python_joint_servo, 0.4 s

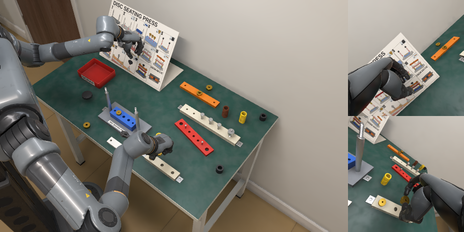R joints 22 75 -65 127 12 -45 70, 467 -194 98, 1 1 -100, 97 26 1, 11, tips 17 25 107, 25 59 109, 6 44 67, -13 41 60. L joints 14 37 -20 117 14 -86 48, 570 258 205, 1 0 -100, -97 -26 -1, 20, tips 17 -28 124, 25 -65 124, 6 -65 124, -13 -40 67. Torso joints 729. Base. Camera 182 -833 1222, 29 54 -79, 88 -47 0
right.servo_j([0.391, 1.309, -1.134, 2.212, 0.218, -0.791, 1.225])
right.gripper.move(0.011)
right.move_thumb(0.017, 0.025, 0.107)
right.move_index(0.025, 0.059, 0.109)
right.move_middle(0.006, 0.044, 0.067)
right.move_ring(-0.013, 0.041, 0.060)
left.servo_j([0.243, 0.641, -0.351, 2.035, 0.243, -1.509, 0.841])
left.gripper.move(0.020)
left.move_thumb(0.017, -0.028, 0.124)
left.move_index(0.025, -0.065, 0.124)
left.move_middle(0.006, -0.065, 0.124)
left.move_ring(-0.013, -0.040, 0.067)
torso.move(0.729)
base.move(0.000, 0.000, 0.000)

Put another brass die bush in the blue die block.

right.servo_j([0.548, 1.248, -1.134, 2.389, 0.339, -1.068, 1.239])
right.gripper.move(0.000)
right.move_thumb(0.017, 0.028, 0.106)
right.move_index(0.025, 0.055, 0.106)
right.move_middle(0.006, 0.045, 0.064)
right.move_ring(-0.013, 0.042, 0.058)
left.servo_j([0.243, 0.641, -0.351, 2.034, 0.243, -1.508, 0.841])
left.move_index(0.026, -0.065, 0.124)
left.move_ring(-0.013, -0.041, 0.066)
